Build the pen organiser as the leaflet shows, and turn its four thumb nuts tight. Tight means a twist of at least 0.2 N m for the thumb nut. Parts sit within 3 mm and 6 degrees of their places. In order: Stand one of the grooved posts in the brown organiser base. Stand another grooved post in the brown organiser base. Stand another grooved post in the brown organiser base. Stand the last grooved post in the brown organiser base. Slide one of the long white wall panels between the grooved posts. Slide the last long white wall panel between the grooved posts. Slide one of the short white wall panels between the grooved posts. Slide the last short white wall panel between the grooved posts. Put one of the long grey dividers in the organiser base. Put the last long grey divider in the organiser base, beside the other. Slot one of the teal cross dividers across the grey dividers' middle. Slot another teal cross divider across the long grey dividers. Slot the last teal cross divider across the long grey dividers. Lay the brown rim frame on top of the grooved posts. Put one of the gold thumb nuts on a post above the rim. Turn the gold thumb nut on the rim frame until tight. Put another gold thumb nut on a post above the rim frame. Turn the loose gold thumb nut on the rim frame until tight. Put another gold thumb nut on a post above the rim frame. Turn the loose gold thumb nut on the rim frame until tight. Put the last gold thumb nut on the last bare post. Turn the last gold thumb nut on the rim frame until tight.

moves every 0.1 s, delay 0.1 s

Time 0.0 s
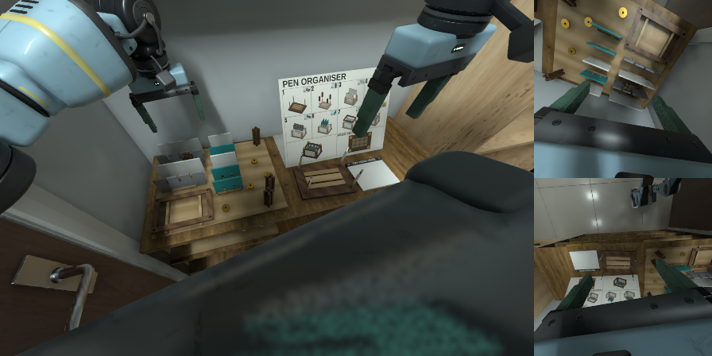C553 R549546317500600499409499459110e620496288 L440572354500600501409501459110e418531281 E476553

hold
B500499499
B501496497
B502492494
B502488491
B503485488
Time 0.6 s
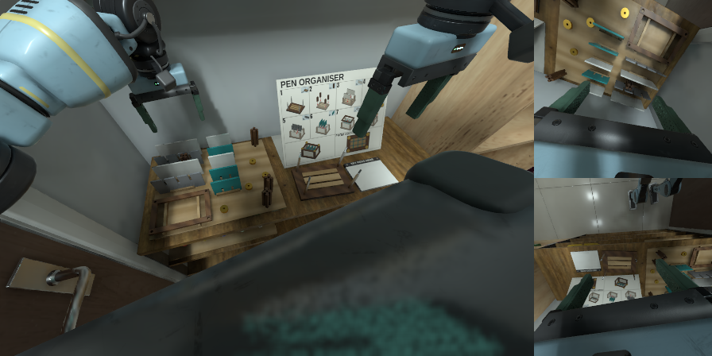C553 R549546317500600499409500459110e620496289 L440572354500600501409501459110e419531281 E476553

B504481486
B504477483
B504474481
B505472478
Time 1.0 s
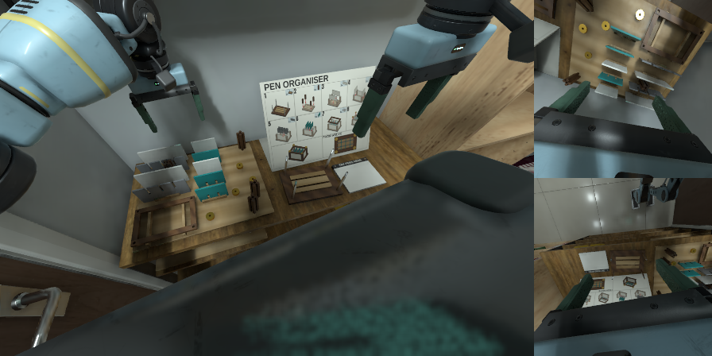C553 R549546317500600499409500459110e620496288 L440572354500600501409501459110e419531281 E476553

B505470476
B506468475
B506465474
B506464473
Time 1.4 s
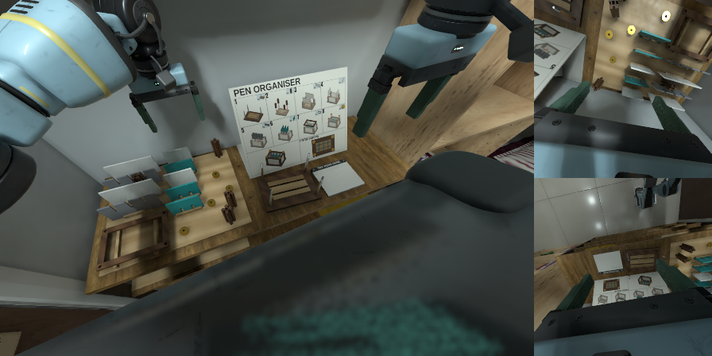C553 R549546317500600499409499459110e620496288 L440572354500600501409501459110e418531281 E476553

B506463472
B507462471
B507462471
B507462471
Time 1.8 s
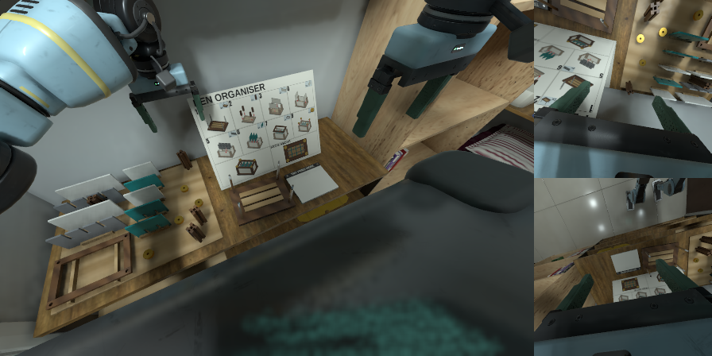C553 R549546317500600499409499459110e620496288 L440572354500600501409501459110e418531281 E476553

B506463471
B506464472
B506465473
B506466475
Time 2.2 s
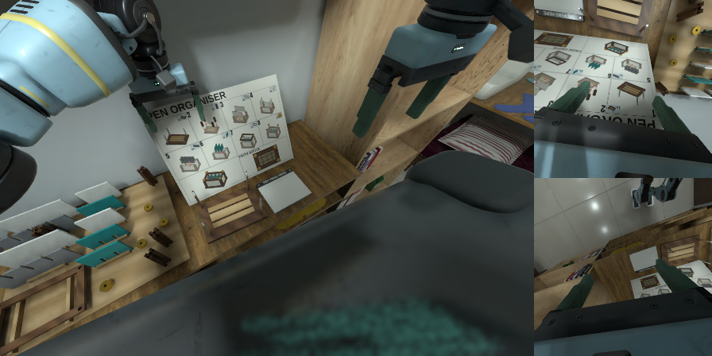C553 R549546317500600499409499459110e620496288 L440572354500600501409500459110e418531280 E476553

B505469476
B505472478
B505474480
B504477483
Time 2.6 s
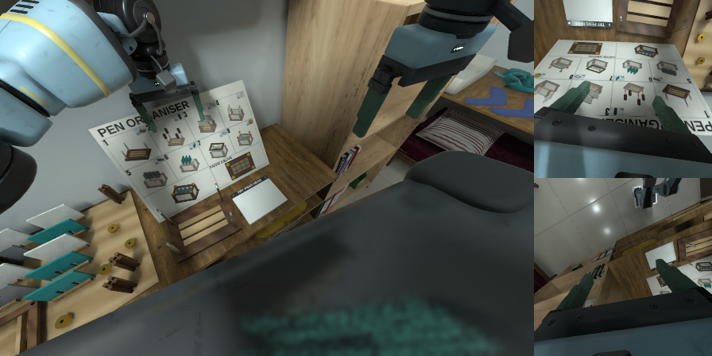C553 R549546317500600499409499459110e620496288 L440572354500600501409500459110e418531280 E476553

B504480485
B503483487
B502487490
B502492493
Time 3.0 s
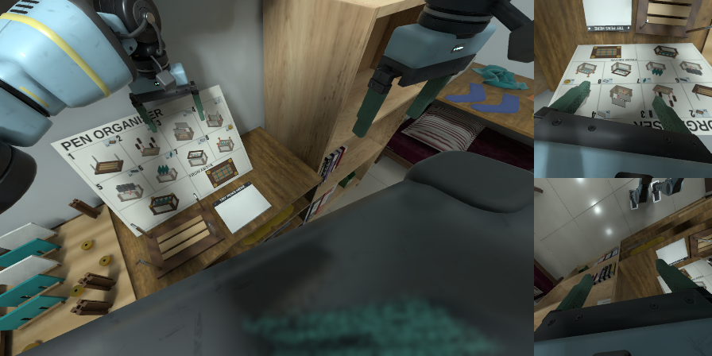C553 R549546317500600499409499459110e620496288 L440572354500600501409500459110e418531280 E476553

B501495496
hold
hold
hold
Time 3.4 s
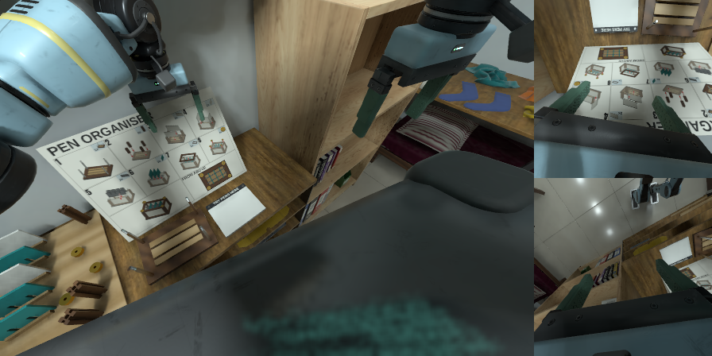C553 R549546317500600499409499459110e620496288 L440572354500600501409500459110e418531280 E476553

L495501496500500500460
L488503491500499500460
L477506482500499500460
L468508474500498500500
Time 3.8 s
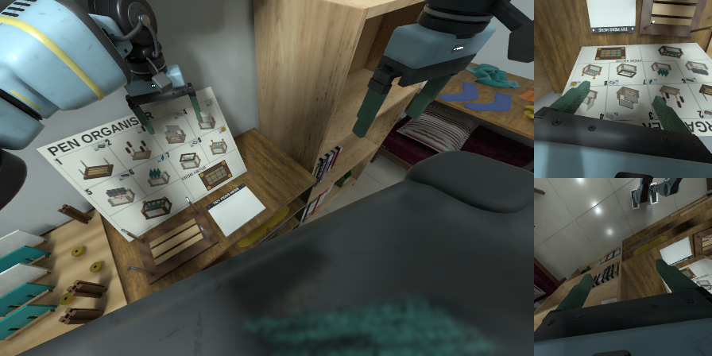C553 R549546317500600499409499459110e620496288 L438573352500600501409500459110e414532279 E476553

L462510469
L460511467499498499460
L460510466499498499460
L459510466499497500467
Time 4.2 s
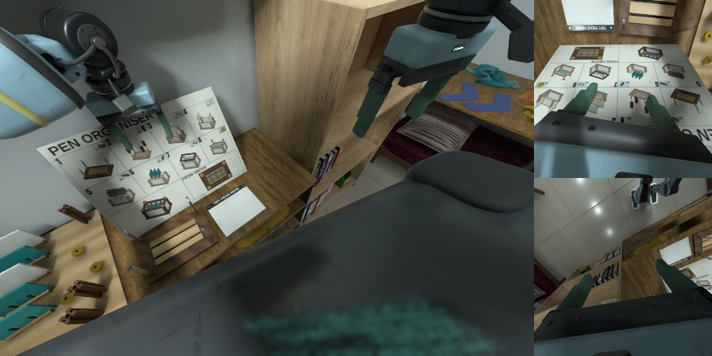C553 R549546317500600499409499459110e620496288 L422577339500600501410501456079e394536268 E476553

L459510467
L459511467499498500500
L459511467499498500500
L459510467499498500500
